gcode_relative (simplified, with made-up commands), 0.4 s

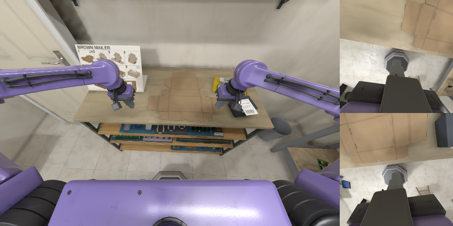R 454 -235 1045, 10 12 -99, 1 -99 -12, 0. L 459 188 1044, 10 -12 -99, -3 -99 11, 0. Base. Head 0 57. Camera 120 0 1499, 54 0 -84, 0 -100 0

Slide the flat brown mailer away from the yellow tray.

T1 G91 G1 X71.0 Y-13.7 Z-52.6 A2.9 B-4.6 C-0.1 S0.5
T2 G91 G1 X75.3 Y-55.2 Z-51.4 A-3.1 B-4.5 C-1.2 S0.0
